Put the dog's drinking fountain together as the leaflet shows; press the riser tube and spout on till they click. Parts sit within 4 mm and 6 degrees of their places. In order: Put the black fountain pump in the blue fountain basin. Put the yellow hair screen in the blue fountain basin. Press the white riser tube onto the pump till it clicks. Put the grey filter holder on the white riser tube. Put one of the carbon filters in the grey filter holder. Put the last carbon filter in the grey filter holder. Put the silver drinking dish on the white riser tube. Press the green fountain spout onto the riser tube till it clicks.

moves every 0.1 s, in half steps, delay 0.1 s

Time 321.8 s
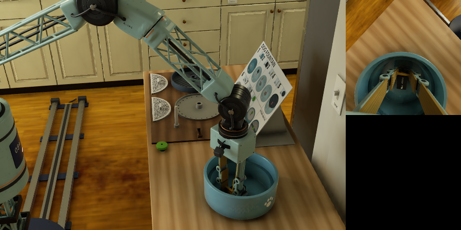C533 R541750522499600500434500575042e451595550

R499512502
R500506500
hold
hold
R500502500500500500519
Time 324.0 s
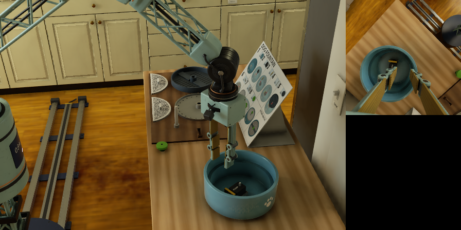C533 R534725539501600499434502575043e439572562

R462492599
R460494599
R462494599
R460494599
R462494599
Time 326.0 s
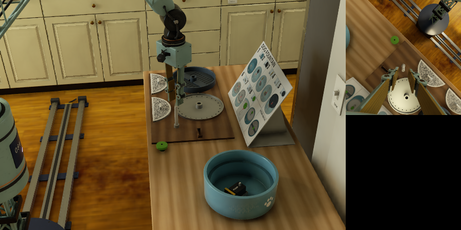C533 R497726633500600499434501575036e422552617

hold
R501500498
hold
hold
hold
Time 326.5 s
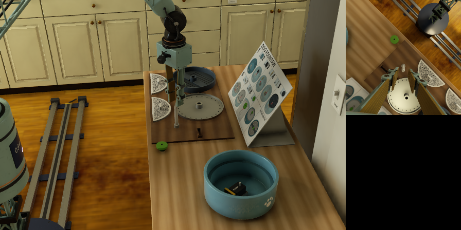C533 R497727633500600500434500575035e423552617

hold
R501500498
hold
R500500500
hold
R500506500
R500516500
R500532500
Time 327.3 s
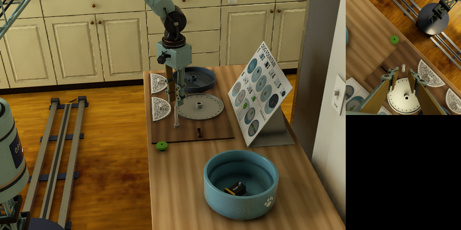C533 R497727633500600500434500575036e423552617

R500544500
R501548498
R501544498
R498534499
R500524500
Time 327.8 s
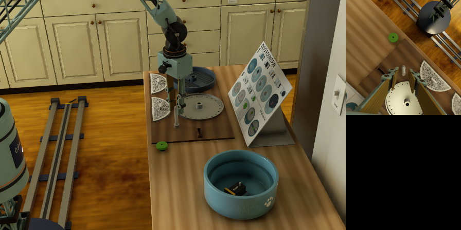C533 R497739632499600500434500575035e430559618

R500514500
hold
hold
R500500500501500498464
R500500500
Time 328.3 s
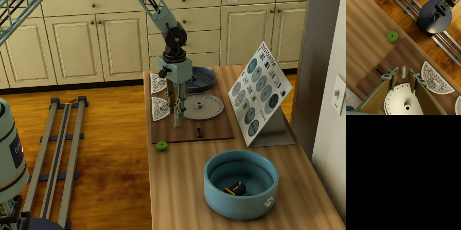C533 R497741633500600500434500575035e431560618

hold
hold
hold
hold
hold
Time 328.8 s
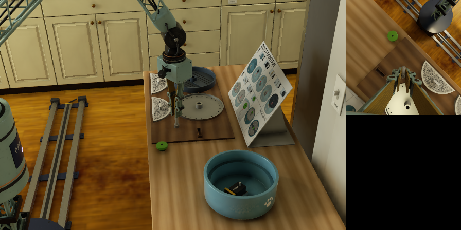C533 R497741633500600500434500575012e431560618

hold
R500484500
R501466496
R510448480
R521444460
R535452433
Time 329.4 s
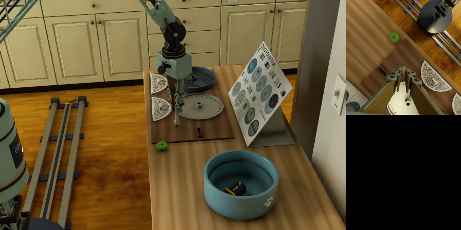C533 R498735631501600500434501575012e427556617

R544460415
R550470404499500502500
R552476402
R552480402
R552480402
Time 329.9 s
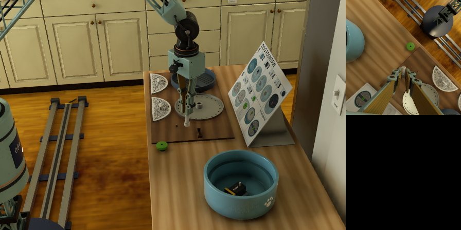C533 R509724609499600501434498575012e428555601

R551480404
R551482404
R550482404
R550480402
R552480402
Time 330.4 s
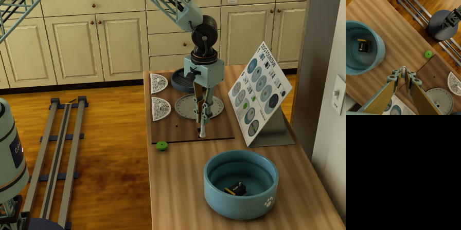C533 R525718579499600501434499575012e433561583

R551482404
R551482404
R550482404
R552486402
R552492402
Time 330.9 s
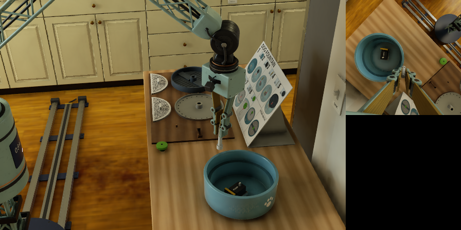C533 R538712553499600501434498575012e439570569

R551510406
R545530413
R534548437
R521558462
R510550486
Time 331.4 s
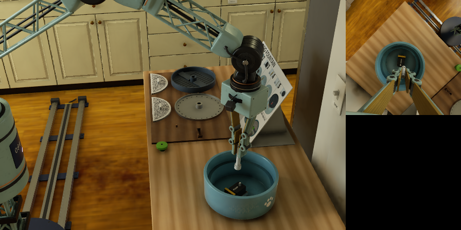C533 R550719531498600502434498575012e448586557

R503536497
R499516502
hold
R501500502
hold
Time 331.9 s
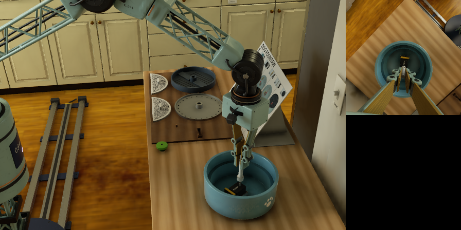C533 R550725530500600500434500575012e448587557

hold
hold
R500508500
R498518499
R500522500
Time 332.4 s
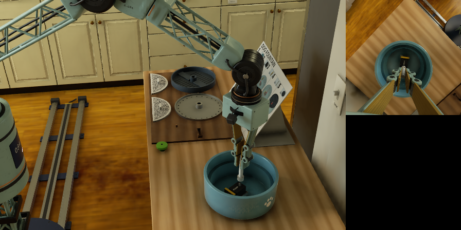C533 R550726530500600500434500575012e449588557

R500516500
R500514500
R500514500
R500514500
R500514500
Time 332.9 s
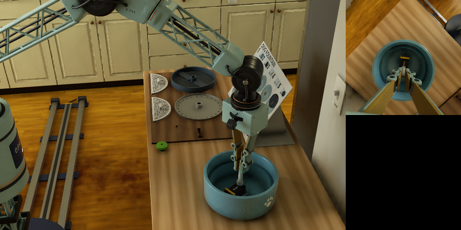C533 R550730530500600500434500575012e450590557

R500512500
R500512500
R500516500
R500520500
hold
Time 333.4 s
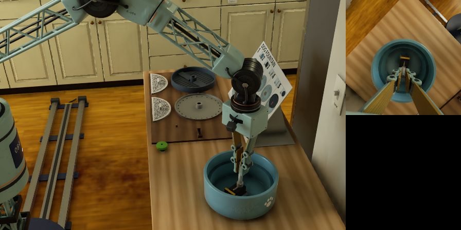C533 R550732530500600500434500575012e451591556

R498520499
hold
hold
R500512500
R501506498
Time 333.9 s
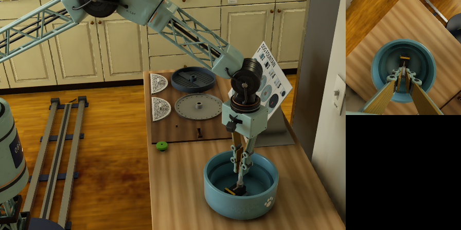C533 R550732530500600500434500575012e450591556

R501500498
R498494499
R498492499
R500494500
hold
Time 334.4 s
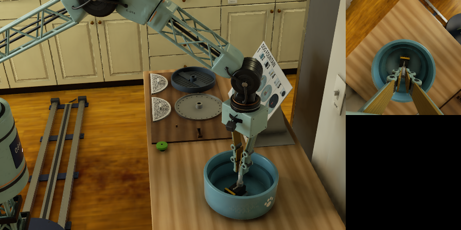C533 R550731530500600500434500575012e450590556

hold
R500502500
R500506500500500500519
hold
hold
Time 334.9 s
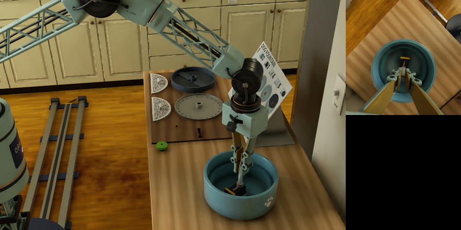C533 R550732530500600500434500575012e450591556

hold
hold
hold
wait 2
R500484500
R499464502
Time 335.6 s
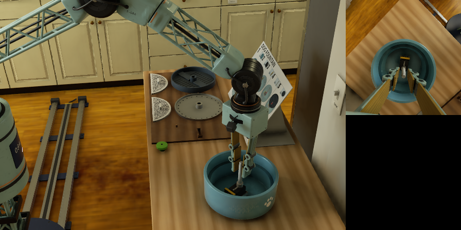C533 R550731530500600500434500575031e450590556

R497436512
R497420524
R493418548
R488432572499500502523
R485458591
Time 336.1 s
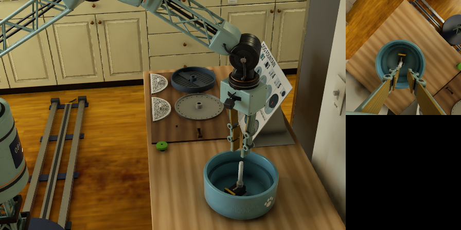C533 R549714537501600500434501575031e445580561

R482482601
R484502603
R485510606
R483516605
R484516603
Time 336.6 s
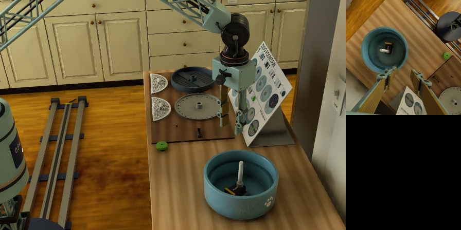C533 R545711565500600499434501575054e441571576

R482514603
R484514603
R483516605
R484516603
R482516603
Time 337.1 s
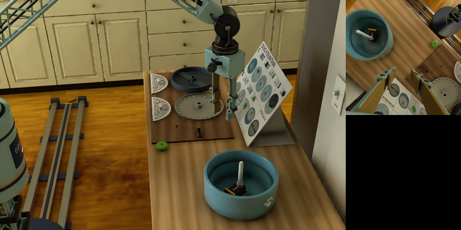C533 R540716597500600499434501575054e440568596

R482516603
R483516605
R483516605
R484516603
R482516603
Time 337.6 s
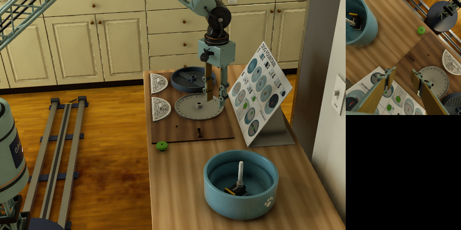C533 R535720622500600499434501575054e439568609

R482516603
R484516603
R484516603
R484514603
R484514603
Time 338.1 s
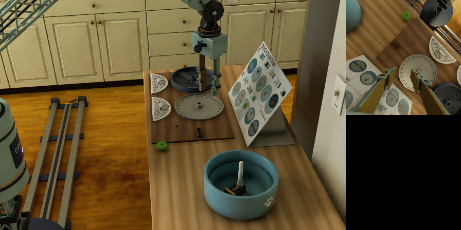C533 R530725654500600499434501575054e438572629

R483516605
R481518605
R484516603
R484516603
R482518603
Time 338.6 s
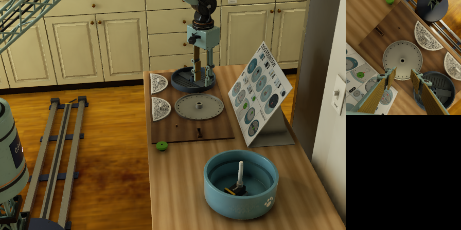C533 R526728679500600498434501575054e437576642

R482516603
R483514605
R483518605
R484522603
R485524600
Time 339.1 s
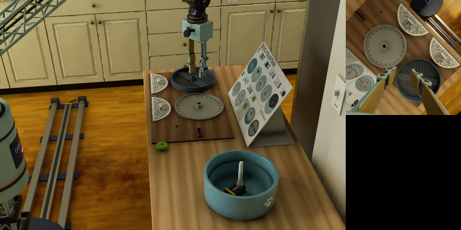C533 R521733708499600498434501575054e435585659

R485530593
R487536577
R491538556
R495536532
R499528510
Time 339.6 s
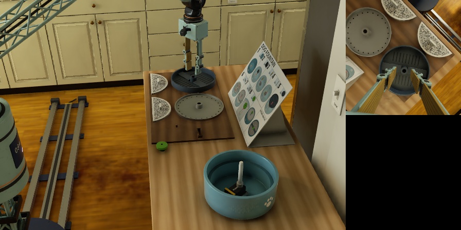C533 R518742729499600498434501575054e434597673

R502514501
hold
hold
R500510500
R501522498
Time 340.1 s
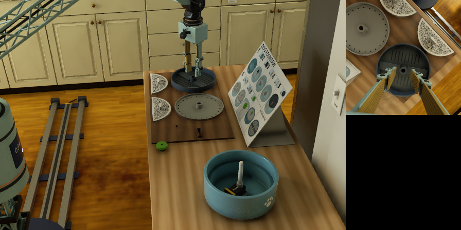C533 R518745730500600500434500575054e434599674

R501532498
R502532499
R502526501
R500518500
R498508499
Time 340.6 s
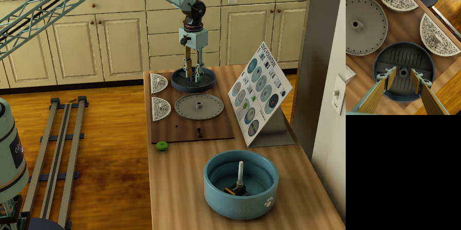C533 R518753729499600499434500575054e436603675

hold
hold
R500500500500500500460
R500500500500500500460
R500500500500500500460
R500500500500500500460
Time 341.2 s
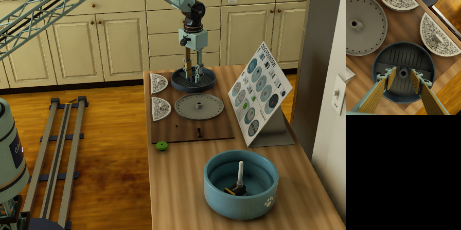C533 R518753729500600500434500575045e436603675

R500500500500500500461
hold
hold
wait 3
R501486496500502500500
R504470487500506500500
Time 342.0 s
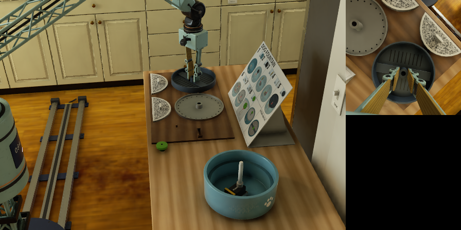C533 R518753729500600500434500575030e436603675

R507454460500514500500
R510450434500520500500
R514454413502522501500
R517464401499522502500
R516472397499522504500
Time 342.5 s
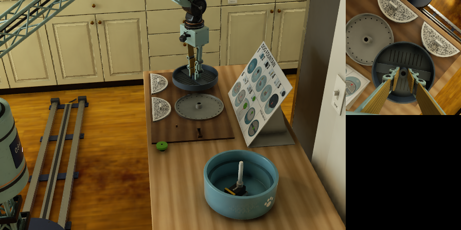C533 R520743716501600501445500584030e436592666

R516476397497522503500
R519476395498520501500
R519478395498520501500
R517478395498522501500
R517478395498522501500
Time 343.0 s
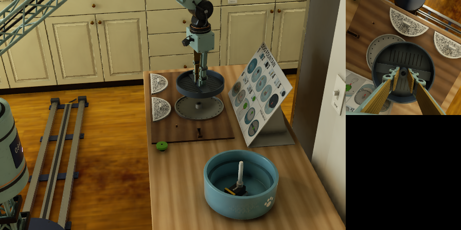C533 R525737688500600501463499593030e438582648

R517476395498520501500
R518478397498520499500
R516478397496522501500
R516478397496522501500
R519478395498520501500
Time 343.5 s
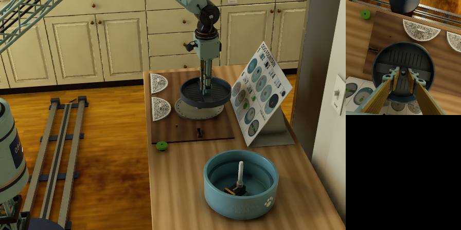C533 R529731659500600501483499599030e440575631

R517476395498520499500
R517478395498522499500
R516478397498522499500
R516478397498520501500
R517478395498520501500
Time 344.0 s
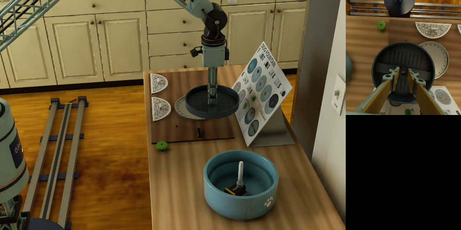C533 R534725630500600501504499600030e440570614

R517478395498522499500
R519478395498522499500
R516478397498520499500
R516480397498520499500
R516480397496522499500
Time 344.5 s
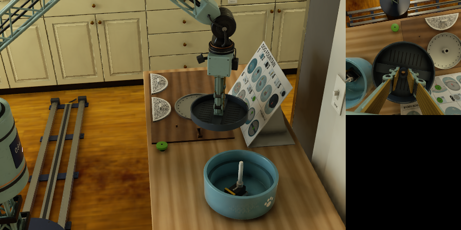C533 R539720601499600501524499597030e441569597

R519478395496522499500
R517478395498520499500
R517478395498520499500
R516478397498522499500
R518478397498522499500
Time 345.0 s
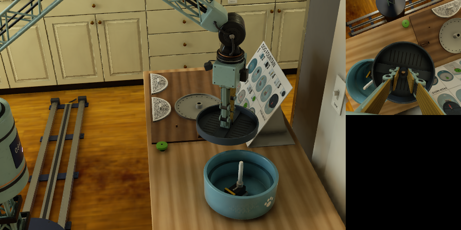C533 R544713570499600501545499589030e442571578

R517480395498520499500
R517484395498520499500
R516488399498522499500
R517494403497522497500
R512506418497522497500
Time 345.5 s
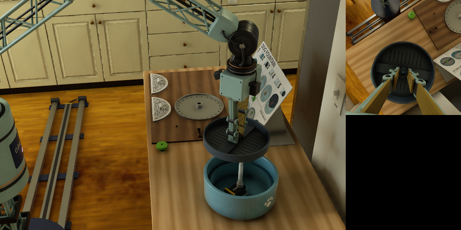C533 R548709541499600501562500578030e444578562

R510518441496518499500
R507524467496512499500
R501524488498506499500
R501512498
hold
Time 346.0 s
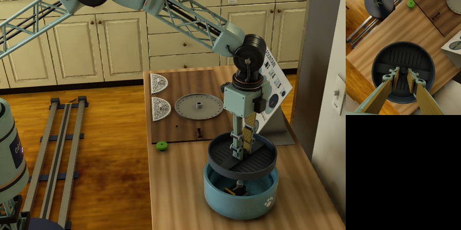C533 R550714530499600501572500570030e446583557

R499498502
hold
hold
hold
R500506500500502500500
R500516500
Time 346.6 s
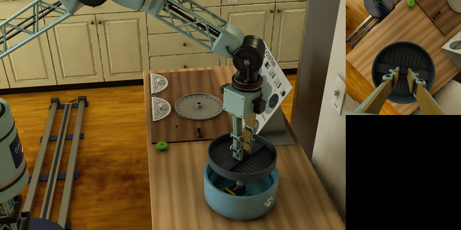C533 R550715530500600500572500569030e446583557

R500520500
R499520502
R499520502
R500528500
R500540500
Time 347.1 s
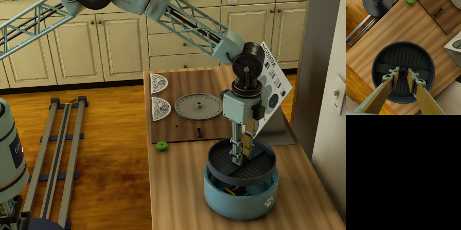C533 R550720530500600500572500569030e447585557

R500552500
R500556500
R500550500
R498540499
R500526500
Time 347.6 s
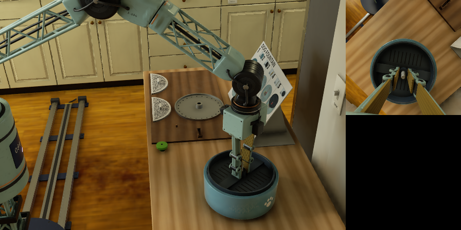C533 R550735530499600500572500569030e451592556

R500518500
R500514500
R498508499
hold
hold
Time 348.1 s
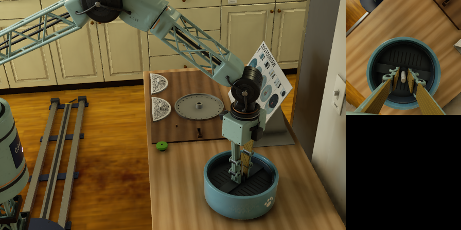C533 R550739530500600500572500569030e452594556

hold
R500502500500500500519
hold
hold
R500500500
hold
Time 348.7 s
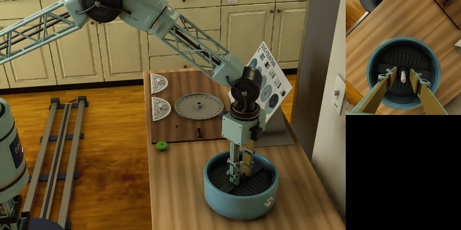C533 R550739530500600500572500569049e452594556

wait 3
R500482500
R500462500
R499434502
R497416510500502500481
R487416534500504500500
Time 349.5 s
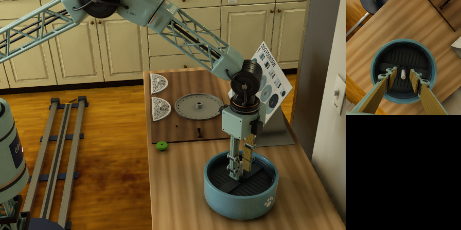C533 R550729530500600500572500569049e448587557

R477432560500506500500
R471466583499508502500
R463492596501508504500
R461508601501508504500
R462510599501510502500
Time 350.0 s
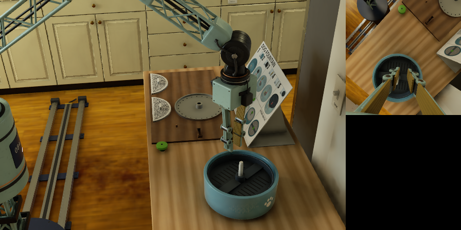C533 R544717547501600500576499565030e442574567

R462508599501510502500
R462510599501510502500
R460510599503510503500
R460510599503510503500
R462510599501508502500
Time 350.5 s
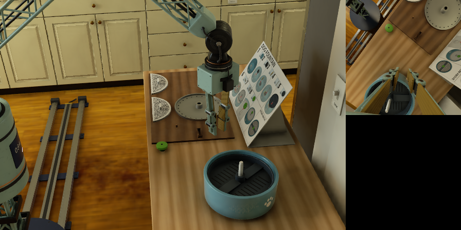C533 R532720577501600499583500556030e437564586

R461510601501508502500
R462510599503510503500
R461508597504510501500
R463510598502510501500
R460510599501510502500
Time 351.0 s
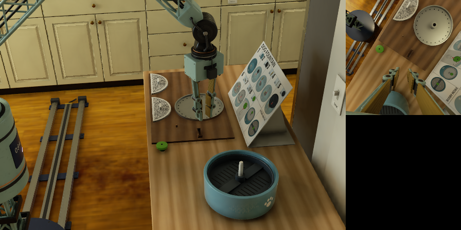C533 R523723602501600499587500549030e433560599

R462510599503508503500
R462508599504508501500
R462508599504510501500
R464510600502510501500
R460510599501510502500
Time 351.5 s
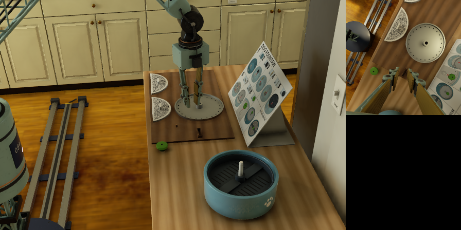C533 R512725629501600499591500541030e429557615

R460510599503510503500
R462510599504510501500
R462510599502508501500
R462510599502508501500
R462512599504510501500
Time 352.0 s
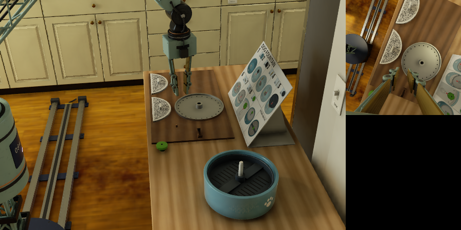C533 R501728657501600499595500532030e424557631

R462510599504510501500
R462508599504510501500
R462510599502508501500
R460510599502508501500
R460510599504510501500
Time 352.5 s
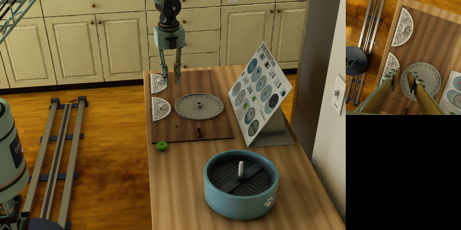C533 R491731684501600499597500523030e419560648

R463510598504510501500
R464510600504510501500
R462512599502510501500
R464520594502510501500
R468530587504510501500
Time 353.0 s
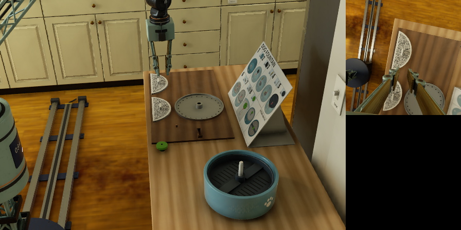C533 R480734711500600499599500513030e413564665

R476544564504508501500
R485550537504508501500
R494546515
R499532504504502499500
R500514500
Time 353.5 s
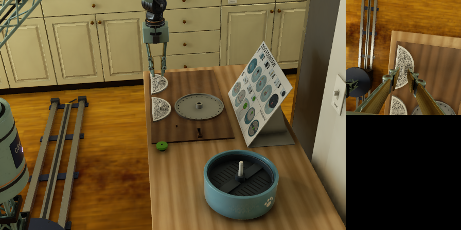C533 R475745726499600499600501506030e414574677

hold
hold
hold
R500518500500498500500
R500532500500496500500
